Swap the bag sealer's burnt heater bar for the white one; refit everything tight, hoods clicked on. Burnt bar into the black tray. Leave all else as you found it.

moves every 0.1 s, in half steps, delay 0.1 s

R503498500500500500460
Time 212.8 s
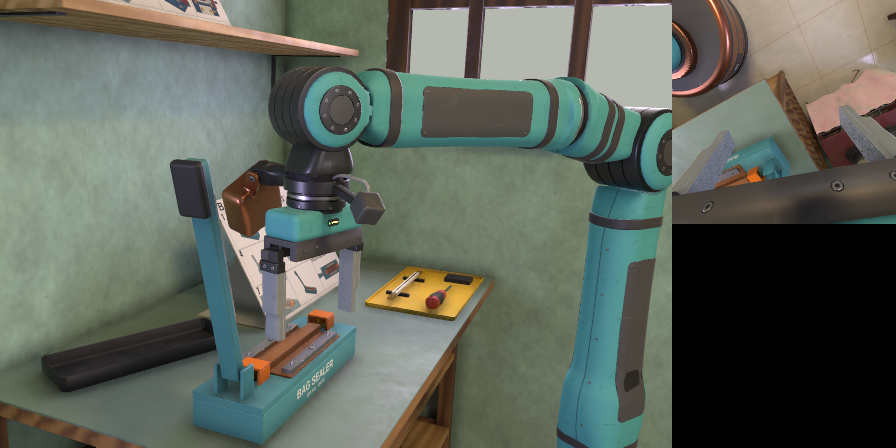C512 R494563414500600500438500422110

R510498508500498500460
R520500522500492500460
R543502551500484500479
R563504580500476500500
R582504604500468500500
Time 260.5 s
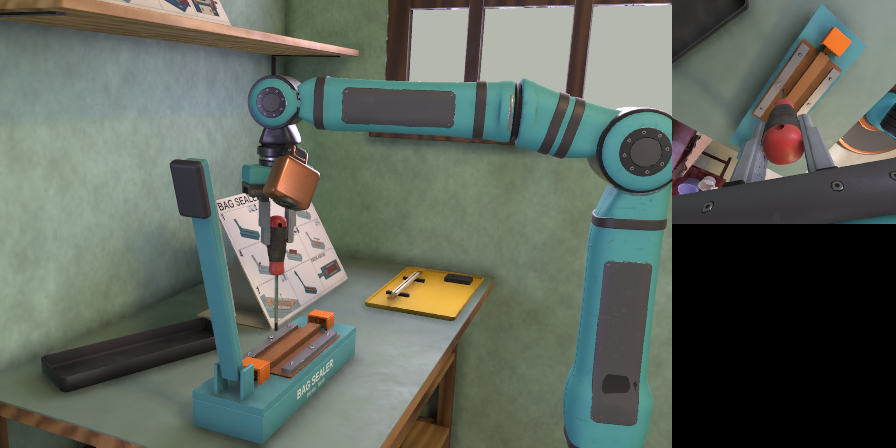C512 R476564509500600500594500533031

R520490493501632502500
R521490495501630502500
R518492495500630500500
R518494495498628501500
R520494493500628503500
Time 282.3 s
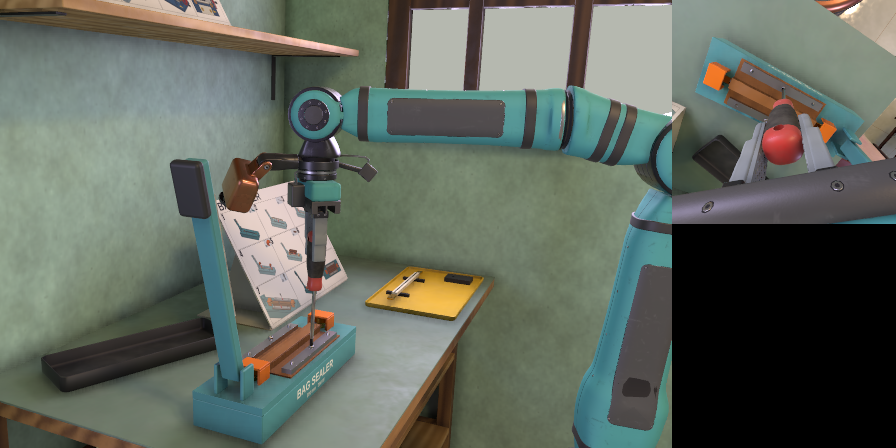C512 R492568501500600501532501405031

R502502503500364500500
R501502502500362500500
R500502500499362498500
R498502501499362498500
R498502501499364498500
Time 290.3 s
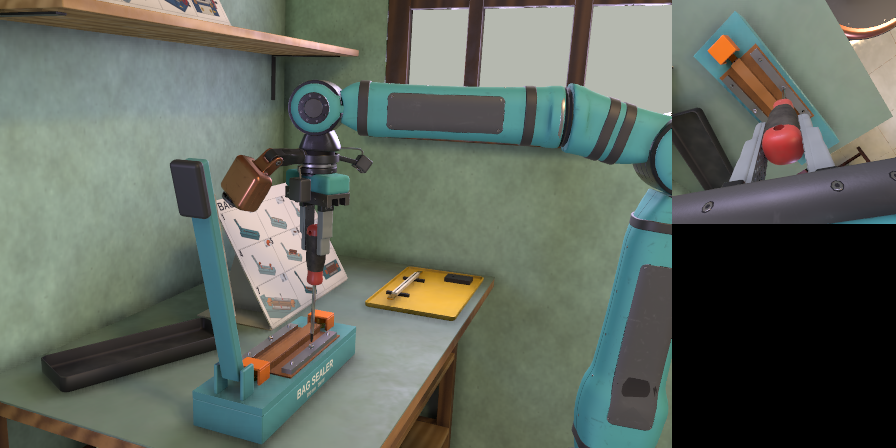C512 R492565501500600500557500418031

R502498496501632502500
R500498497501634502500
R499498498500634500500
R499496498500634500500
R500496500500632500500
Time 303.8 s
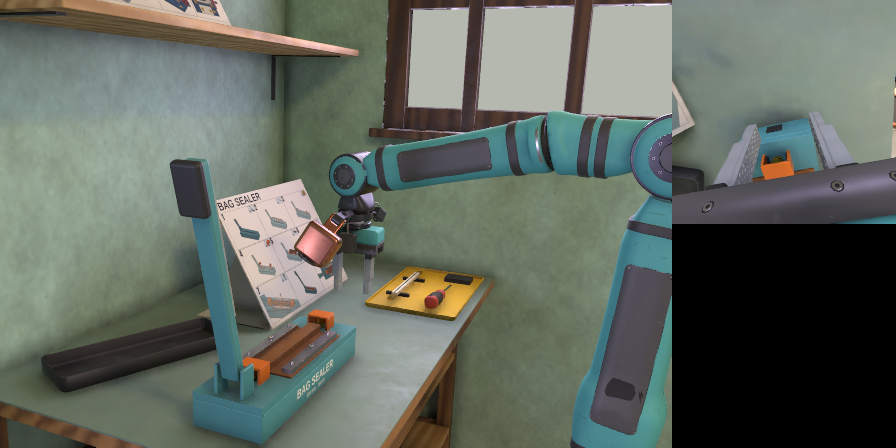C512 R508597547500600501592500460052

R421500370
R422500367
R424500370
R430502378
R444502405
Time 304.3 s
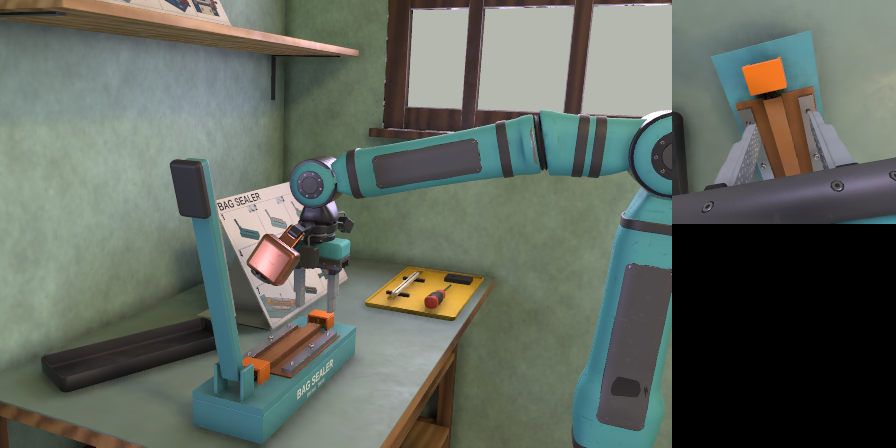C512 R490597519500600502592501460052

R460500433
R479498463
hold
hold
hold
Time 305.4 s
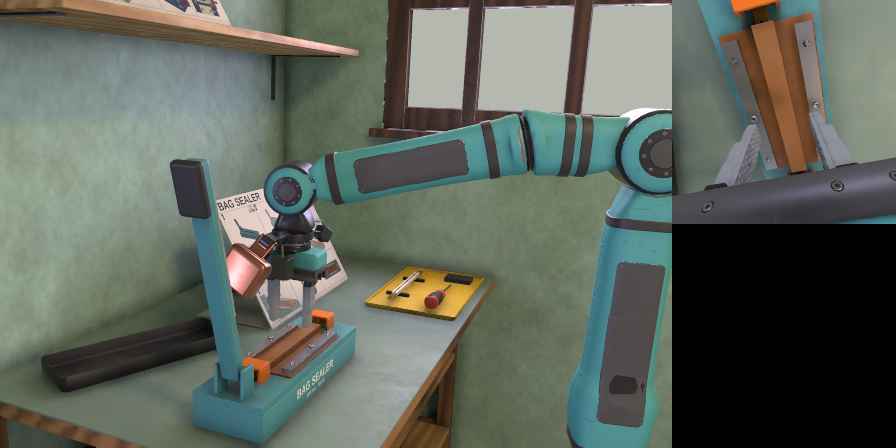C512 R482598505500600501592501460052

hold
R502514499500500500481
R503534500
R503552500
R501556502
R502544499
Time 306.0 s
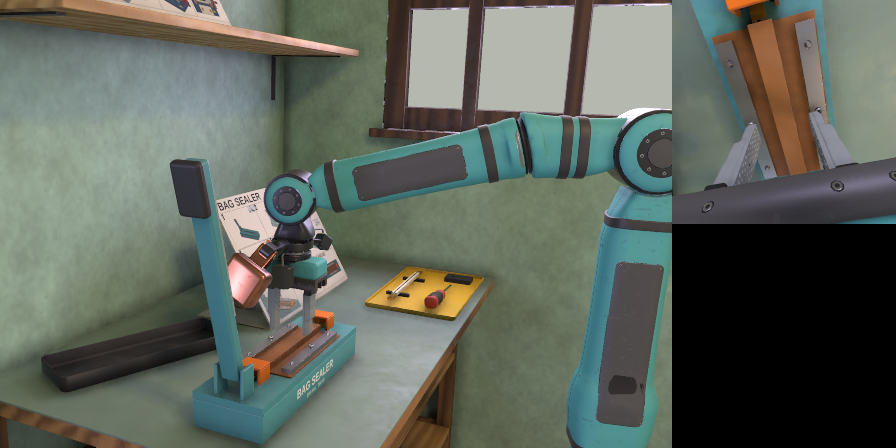C512 R482603505500600501592500460052

R502530499
hold
R503504500
hold
hold
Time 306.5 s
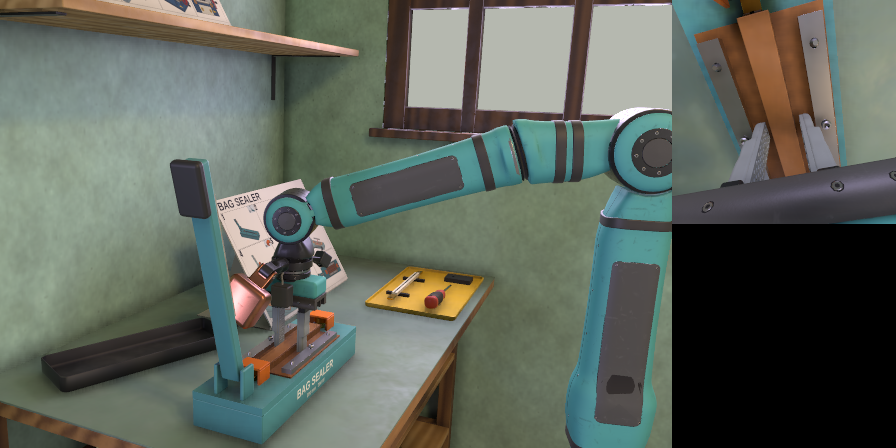C512 R482610505500600501592500460033

hold
hold
R502498499500500500467
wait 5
R503490500
R503484500
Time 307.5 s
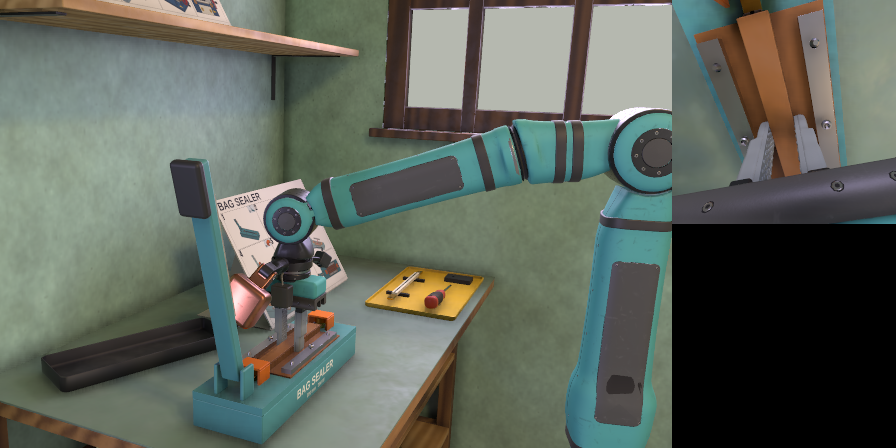C512 R482610505500600501592501460022

hold
hold
R503492500
hold
hold
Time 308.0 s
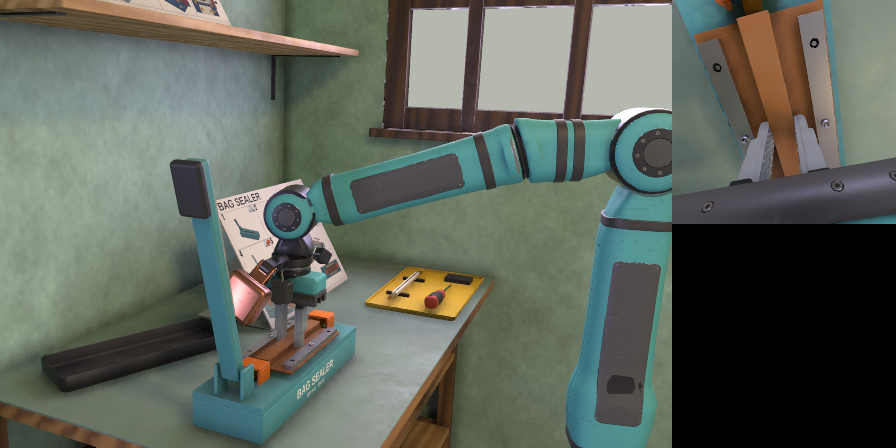C512 R482608505500600501592500460022

R502496499
hold
hold
R502496499
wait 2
R502492499
R503484500
R504472499
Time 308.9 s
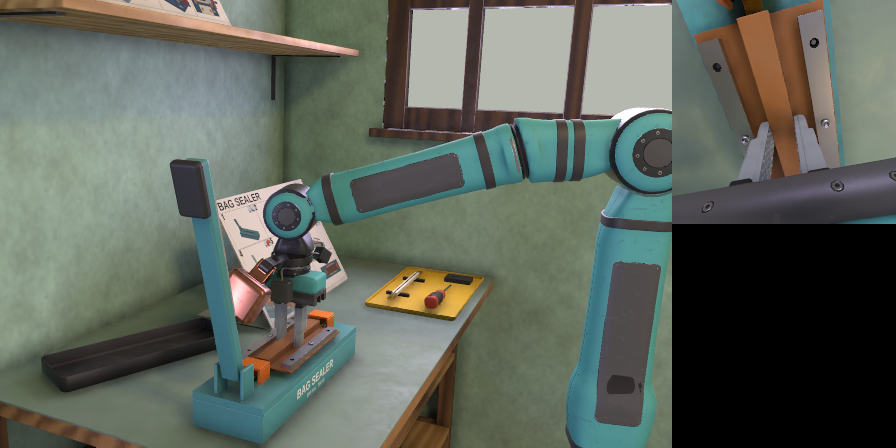C512 R482608505500600501592500460022

R508462497
R528456488
R553458478
R589468463
R612482454
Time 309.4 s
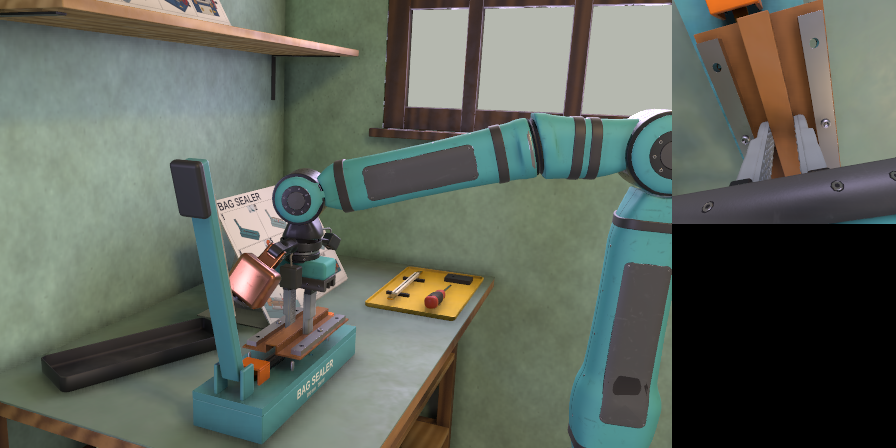C512 R487600503500600501592501460022

R617516450
R607550454
R587588464
R568608472
R549604480
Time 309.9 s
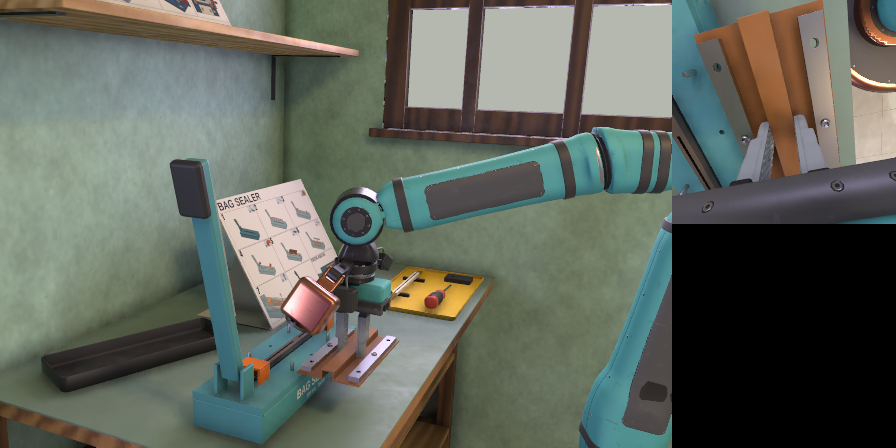C512 R510609493500600501592501460022

R533586484
R519554492
R509530496
hold
R502502499
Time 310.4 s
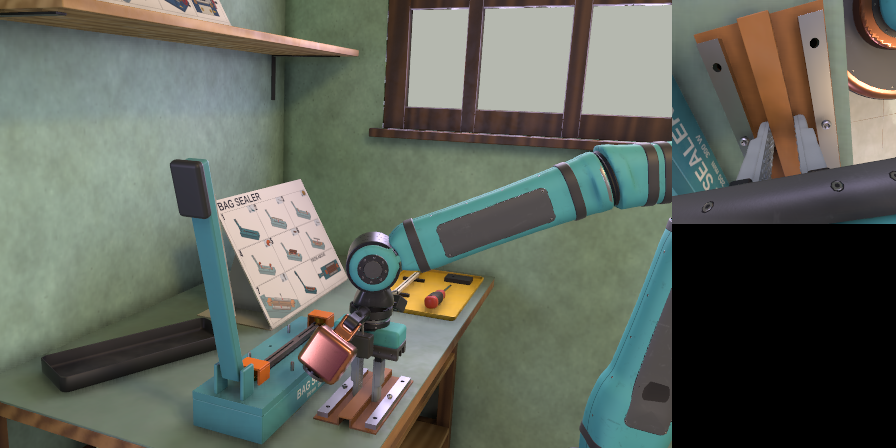C512 R515625491500600501592500460022

hold
hold
R500500500500500500511
hold
hold
R502500499
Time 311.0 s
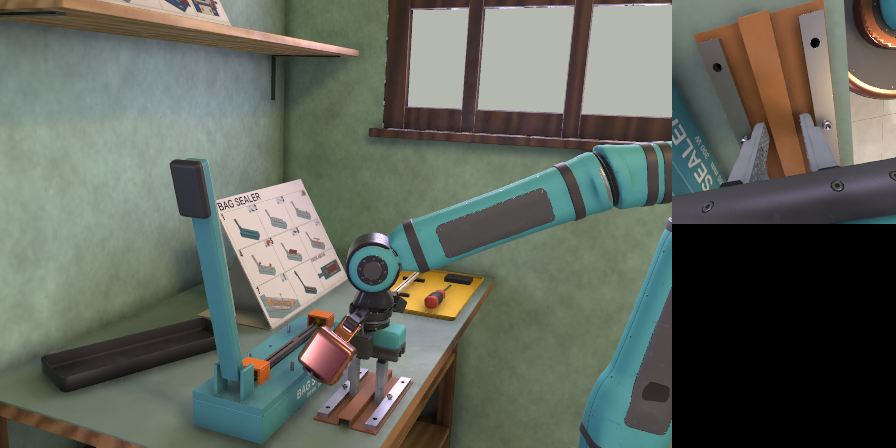C512 R515625491500600500592500460033

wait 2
R502488499
R501472502
R495442511
R490416524
R481398543
R472390558
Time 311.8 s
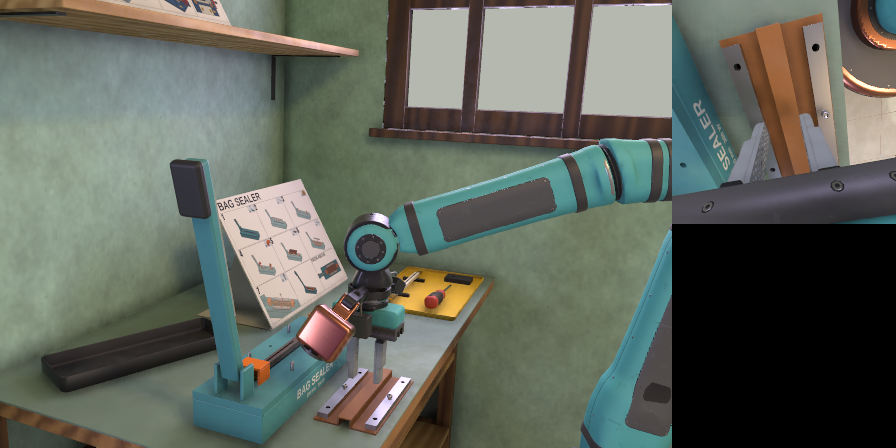C512 R514615493500600500592500460033

R463402577
R458420590
R451452605
R445474617
R443492621
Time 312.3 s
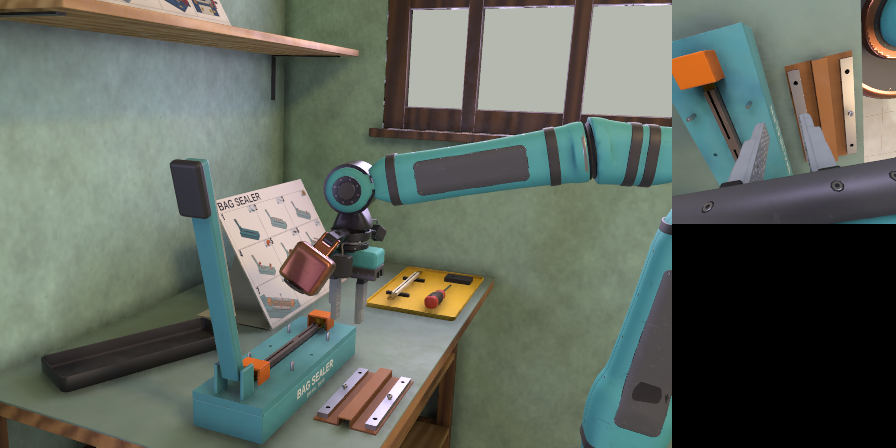C512 R506598509499600500592500460033

R445496617
R458498593
R471498567
R486500536
hold
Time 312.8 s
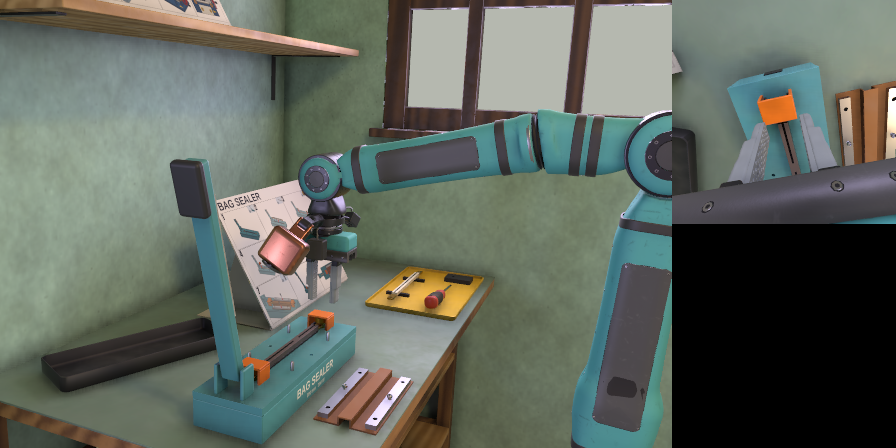C512 R495597533500600500592500460033

hold
R500498500
hold
hold
hold
R502516499500500500523
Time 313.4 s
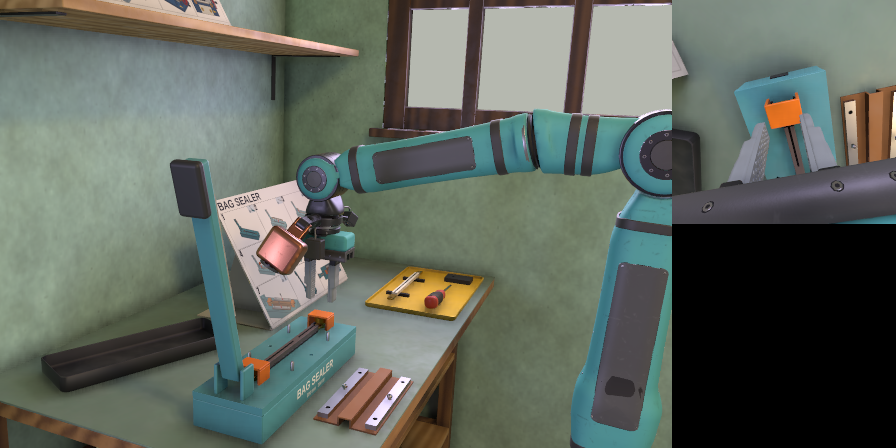C512 R494597534500600500592500460033

R503534500
R503552500
R503556500
R502546499
R502530499
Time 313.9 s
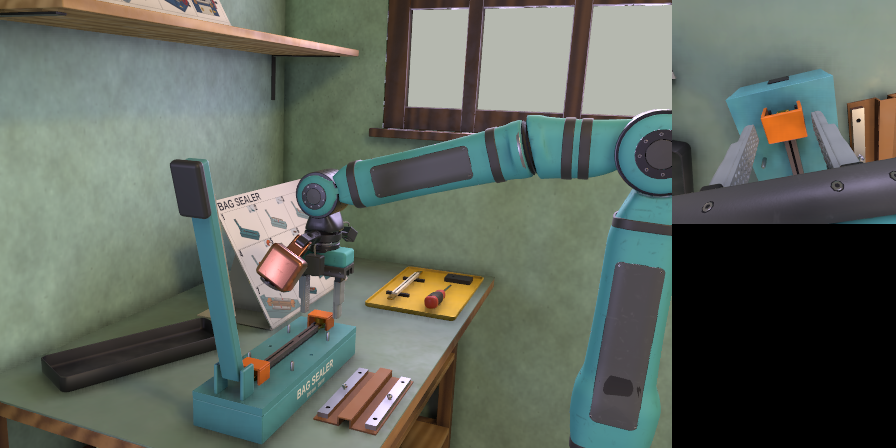C512 R494605534500600500592500460056

R502514499
hold
hold
hold
R502498499500500500460
R502498499500500500460
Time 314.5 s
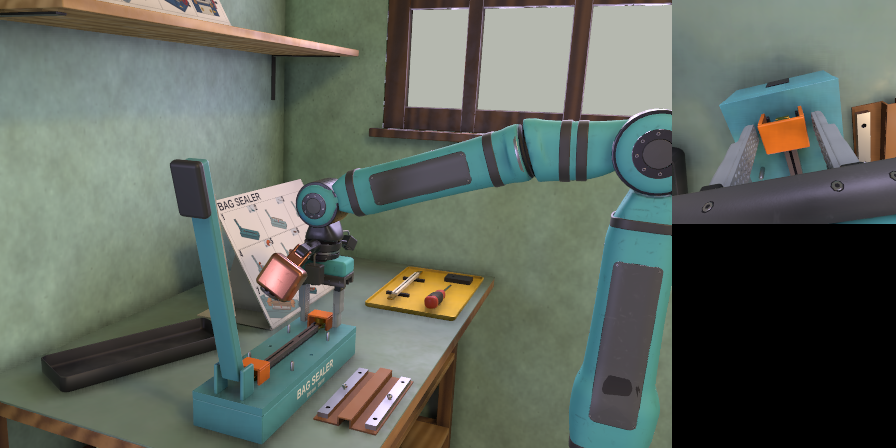C512 R494609534500600500592500460056

R502498499500500500460
R502498499500500500490
R502498499500500500490
R502498499500500500490
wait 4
R502492499
R502486499
R502474499
R500468500500502500500
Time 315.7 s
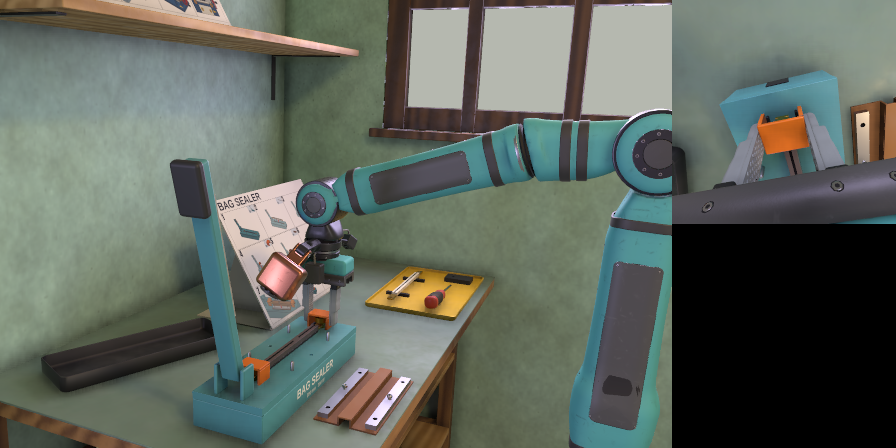C512 R494608534500600500592500460041

R495464493500512500500
R490466485500526500500
R475474468500556500500
R460482453501582502500
R449492441501604502500
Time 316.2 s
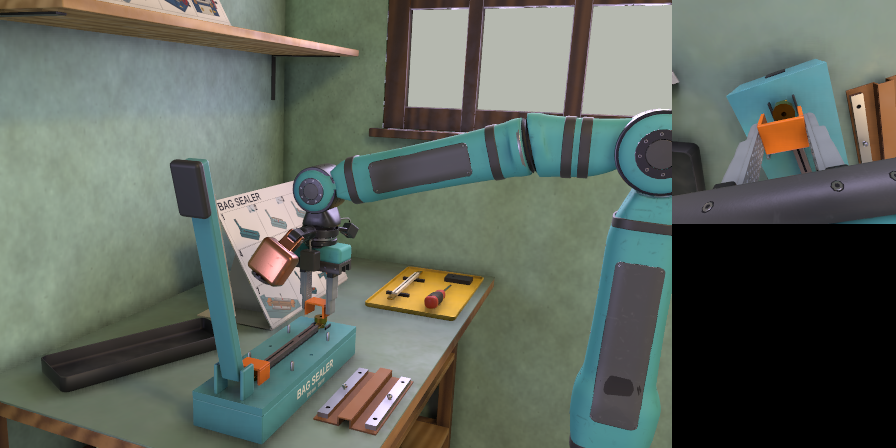C512 R492601532500600500585500447041

R445498436500612503500
R445502436500616503500
R448504436500616503500
R449512438498610501500
R453520443498604501500
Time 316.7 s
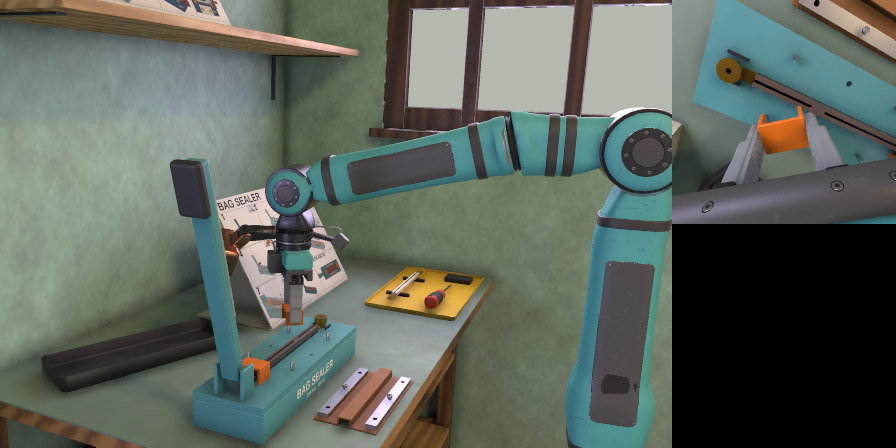C512 R482601520500600501526501403041

R463526455498582501500
R477530470501556502500
R490528485501528502500
R497522495
R502512499
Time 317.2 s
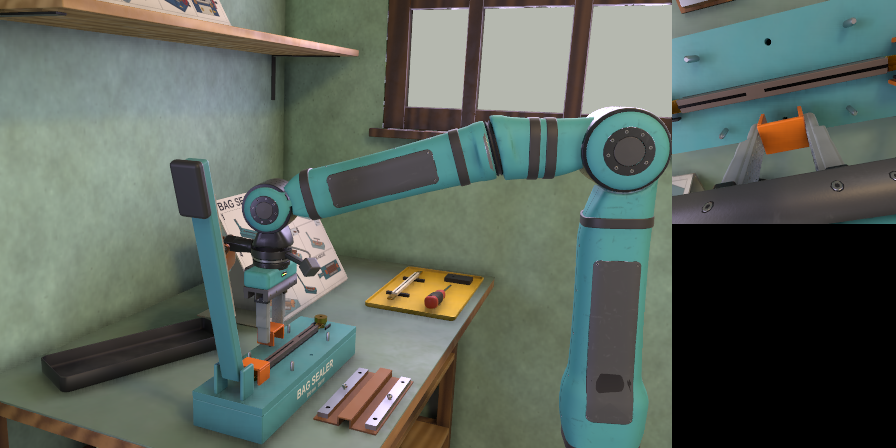C512 R473607509500600501462501408041

hold
R503500500500500500500
hold
hold
R503500500500500500515
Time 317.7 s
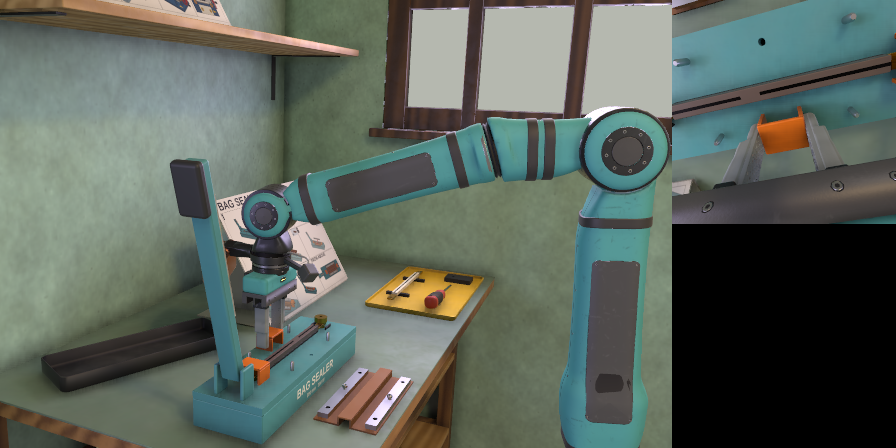C512 R473609509500600500460500408041

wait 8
R503496500
hold
hold
hold
R503486500500502500500
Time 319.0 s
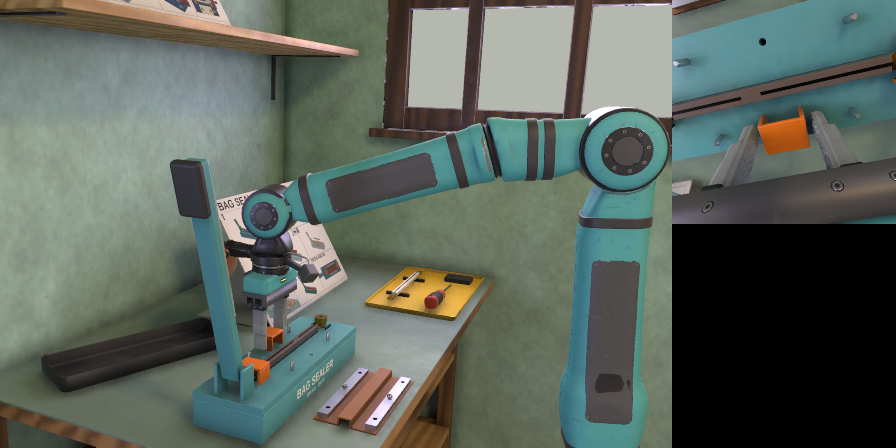C512 R473609509500600500460500408056

R502470496500506500500
R501448484498526497500
R500436468494550492500
R497442446489582488500
R494458426485606486500
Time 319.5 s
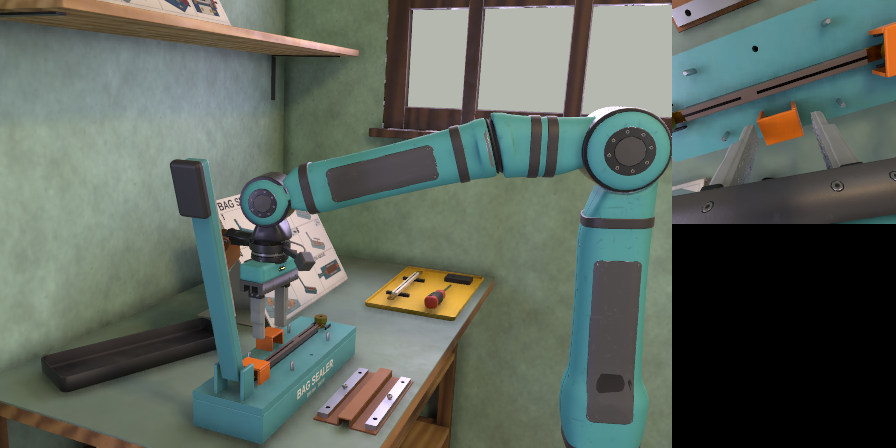C512 R473604508501600500453500412056

R493478410481622487500
R492490401478628489500
R491496399474628494500
R491498404474624498500
R493496420480604502500
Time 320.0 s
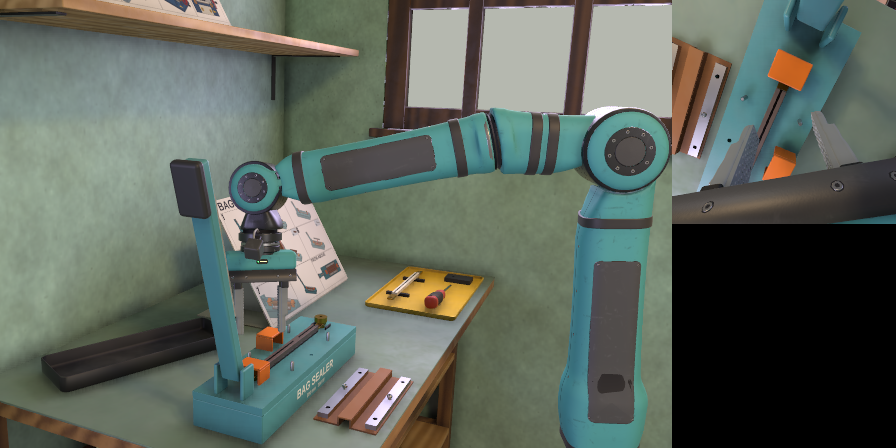C512 R471597488502598482401500486056

R496498442485576503500
R498498465490544502500
hold
hold
hold
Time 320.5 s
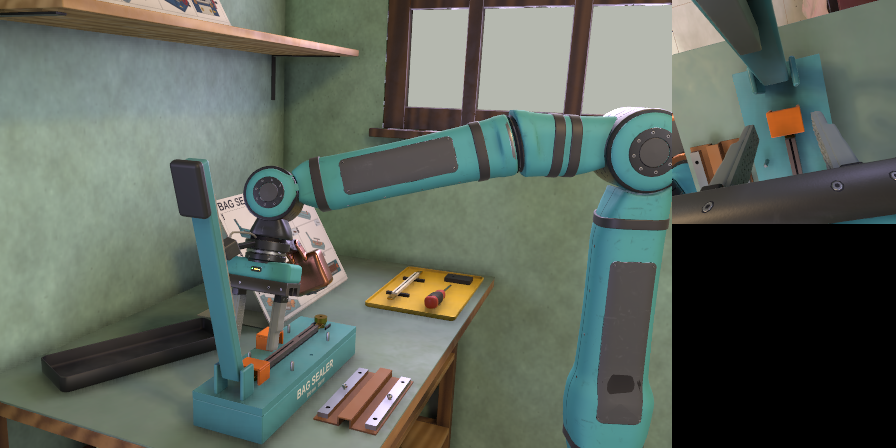C512 R469597476489596474408500540056

R503516500
R503534500
R503552500
R503556500
R503546500
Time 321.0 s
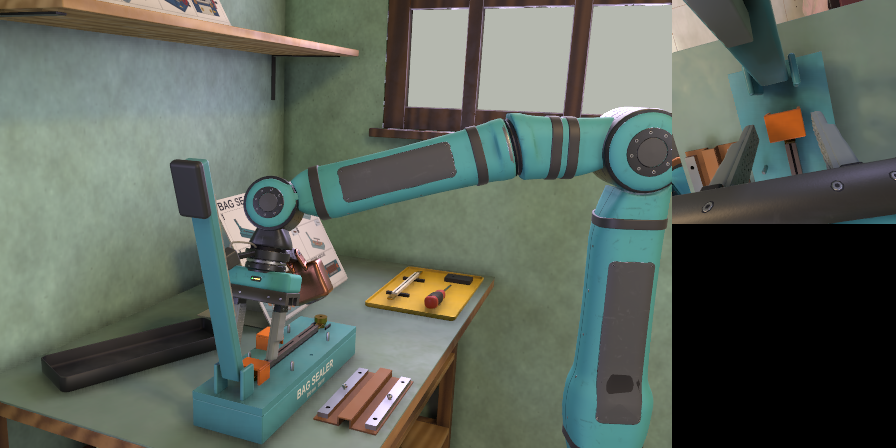C512 R469602476489596473408500540056

R503528500
R503512500
hold
hold
hold
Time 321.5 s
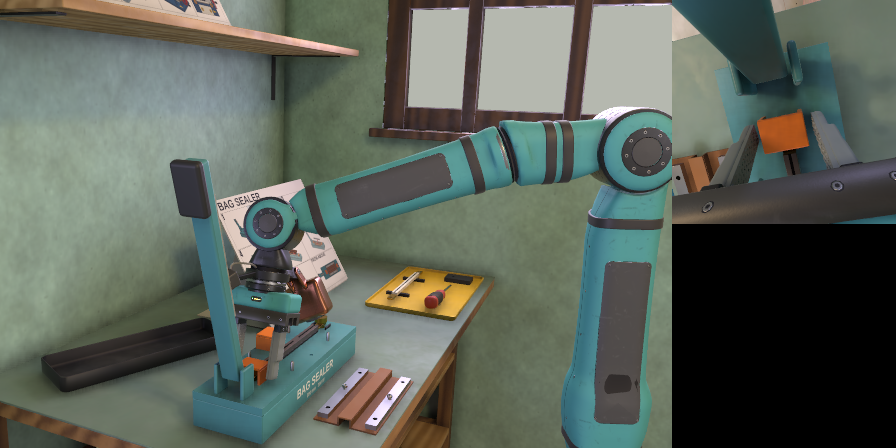C512 R469609476489596473408500540056

R503498500501500502460
R503498500501500502460
R503496500498500501460
R502496499500500500490
R502496499500500500490
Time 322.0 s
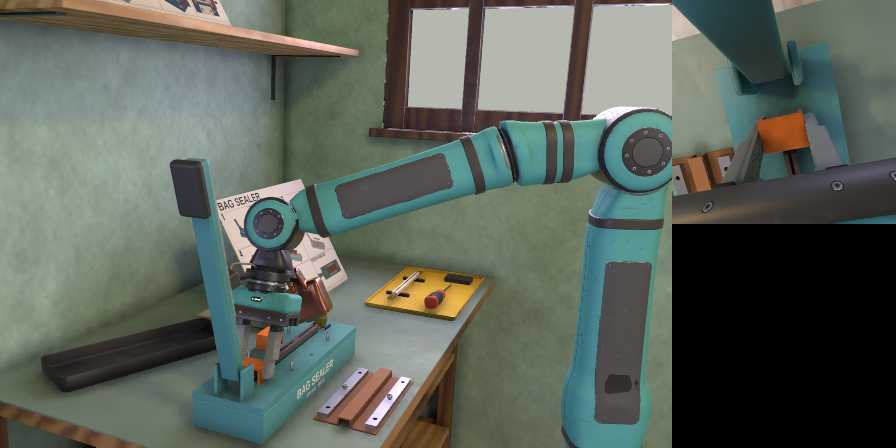C512 R469609476489596473408500540041

R502496499500500500490
hold
hold
hold
hold
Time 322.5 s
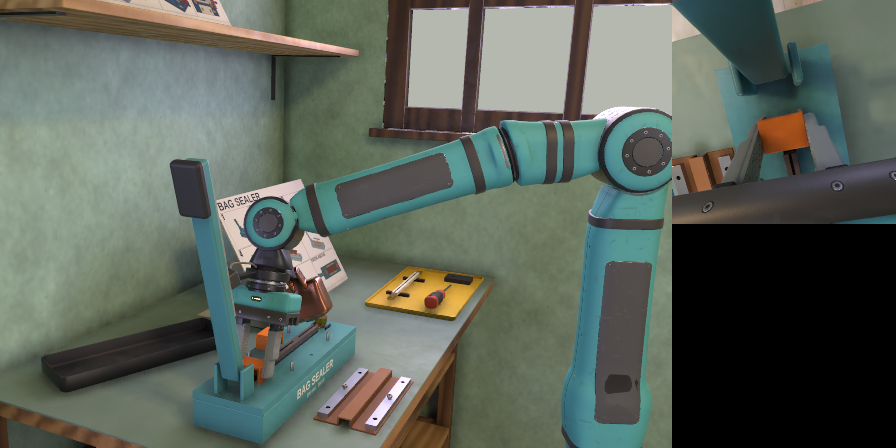C512 R469609476489596474408500540041

R503494500
R503488500
R503476500
R503466500498498501500
R507462507498488501500
R516466516500474500500
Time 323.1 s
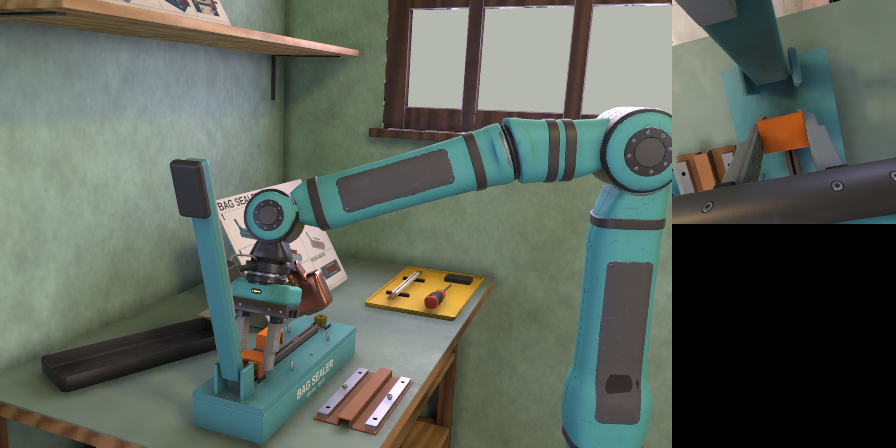C512 R469605476489596473408500539041

R530474533500444500500
R545484547500416500500
R557492560500392500500
R564496567502380499500
R566500571502376499500
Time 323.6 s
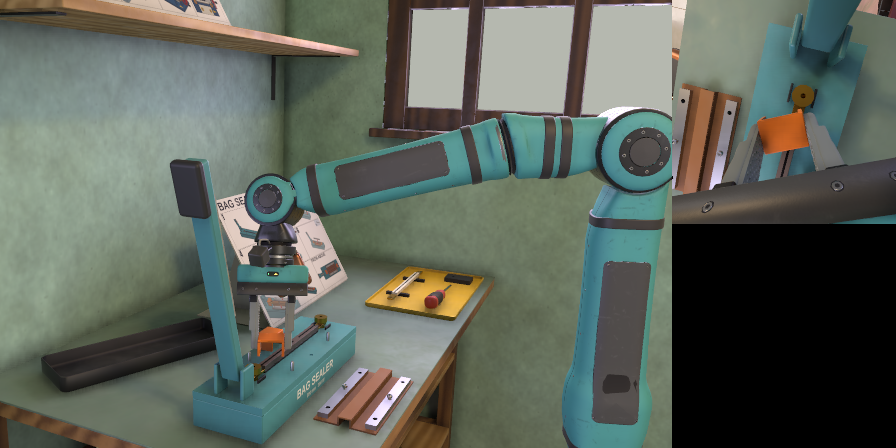C512 R477601485504596471401499486041

R565506569502374499500
R560516565502384499500
R552524557502398499500
R537530540502426499500
R524530524502454499500
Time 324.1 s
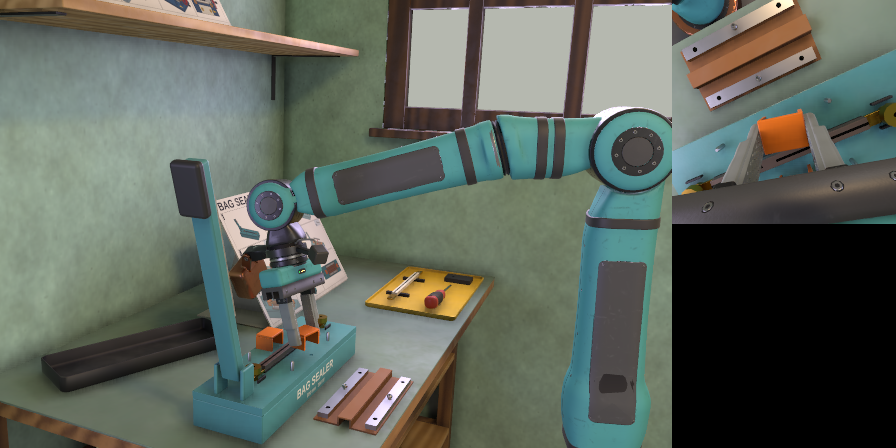C512 R490604499524596485448500415041

R512526511500480500500
R505518504
R503510500
hold
hold
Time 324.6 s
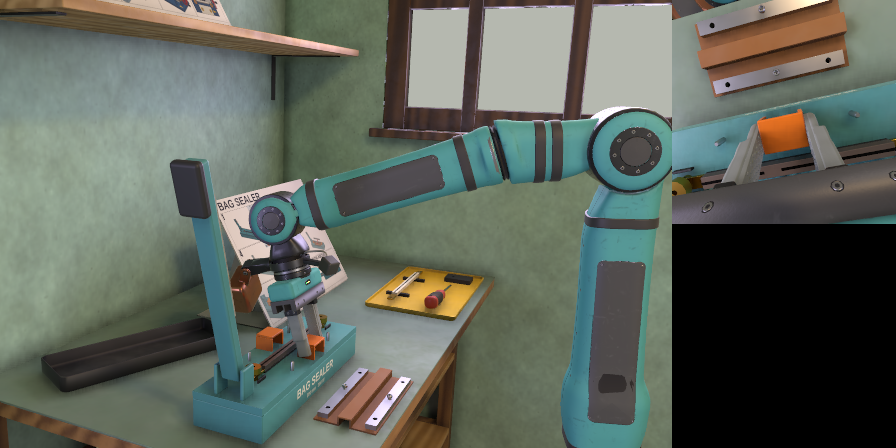C512 R492609501527596488460500408041

hold
R502498499500500500515
hold
hold
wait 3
R501484502
